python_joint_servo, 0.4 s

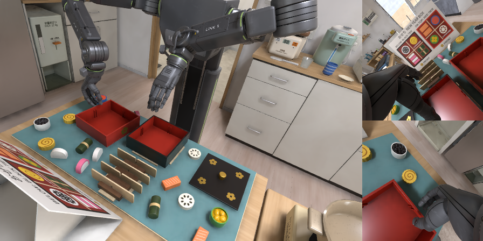R joints 98 43 -126 113 79 -68 156, 440 -182 801, -5 47 -88, 9 -88 -47, 26, tips 13 20 105, 18 58 106, 3 59 105, -11 59 102, -23 60 92. L joints 115 33 -124 136 52 -72 113, 419 85 921, 0 0 -100, -100 0 0, 81, tips 13 10 103, 18 -89 104, 3 -90 105, -11 -90 102, -24 -88 86. Torso joints 677. Base. Camera 927 381 1281, -75 -31 -59, -48 86 17
right.servo_j([1.714, 0.753, -2.206, 1.967, 1.379, -1.178, 2.718])
right.gripper.move(0.026)
right.move_thumb(0.013, 0.020, 0.105)
right.move_index(0.018, 0.058, 0.106)
right.move_middle(0.003, 0.059, 0.105)
right.move_ring(-0.011, 0.059, 0.102)
right.move_little(-0.023, 0.060, 0.092)
left.servo_j([2.006, 0.572, -2.163, 2.382, 0.907, -1.255, 1.980])
left.gripper.move(0.081)
left.move_thumb(0.013, 0.010, 0.103)
left.move_index(0.018, -0.089, 0.104)
left.move_middle(0.003, -0.090, 0.105)
left.move_ring(-0.011, -0.090, 0.102)
left.move_little(-0.024, -0.088, 0.086)
torso.move(0.677)
base.move(0.000, 0.000, 0.000)

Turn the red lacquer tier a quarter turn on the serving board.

right.servo_j([1.662, 0.736, -2.216, 1.933, 1.338, -1.147, 2.730])
right.gripper.move(0.025)
right.move_thumb(0.012, 0.020, 0.104)
right.move_middle(0.003, 0.058, 0.105)
right.move_little(-0.023, 0.061, 0.092)
